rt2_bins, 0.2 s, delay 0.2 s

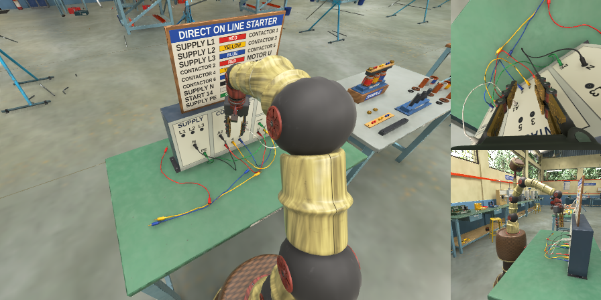R 619 -165 244, 15 -9 -99, 51 86 0, 43. Base. Head -25 46. Camera 50 156 803, 62 -30 -72, -43 -90 0

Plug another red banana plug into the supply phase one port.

0 112 118 127 129 130 76 173 128 128 128 128 128
